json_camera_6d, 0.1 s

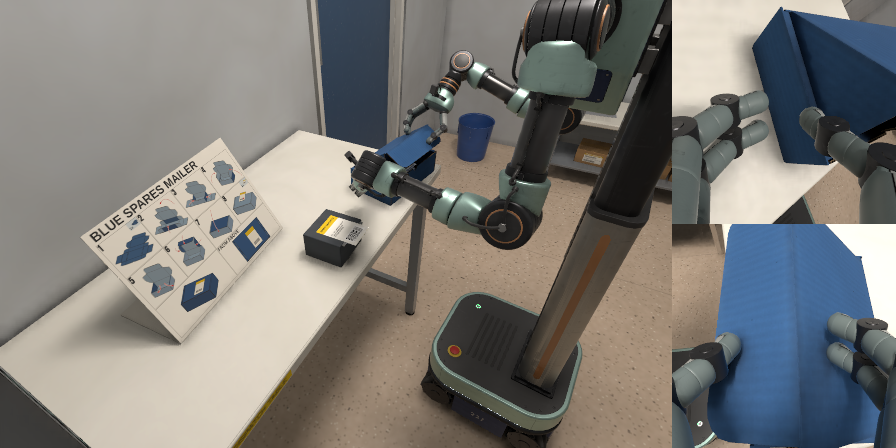R 251 -271 1215, -52 85 7, -75 -50 44, 60, tips 0 -39 145, 12 37 147, -12 38 146. L 92 -124 1148, 6 -1 100, 75 -66 -5, 21, tips 0 20 146, 12 -19 146, -12 -18 146. Base. Camera 750, -6 -76 -64
{"right": {"position": [0.251, -0.271, 1.215], "rotation": [-0.411, -0.175, -0.895, -0.747, -0.498, 0.440], "gripper": 0.060, "thumb": [0.000, -0.039, 0.145], "index": [0.012, 0.037, 0.147], "middle": [-0.012, 0.038, 0.146]}, "left": {"position": [0.092, -0.124, 1.148], "rotation": [-0.658, -0.752, 0.034, 0.750, -0.659, -0.050], "gripper": 0.021, "thumb": [0.000, 0.020, 0.146], "index": [0.012, -0.019, 0.146], "middle": [-0.012, -0.018, 0.146]}, "base": [0.000, 0.000, 0.000]}

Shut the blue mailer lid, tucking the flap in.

{"right": {"position": [0.251, -0.271, 1.216], "rotation": [-0.410, -0.177, -0.895, -0.747, -0.497, 0.441], "gripper": 0.059, "thumb": [0.000, -0.039, 0.145], "index": [0.012, 0.038, 0.147], "middle": [-0.012, 0.037, 0.146]}, "left": {"position": [0.094, -0.132, 1.163], "rotation": [-0.673, -0.728, 0.130, 0.725, -0.684, -0.081], "gripper": 0.022, "thumb": [0.000, 0.021, 0.145], "index": [0.012, -0.018, 0.146], "middle": [-0.012, -0.019, 0.146]}, "base": [0.000, 0.000, 0.000]}
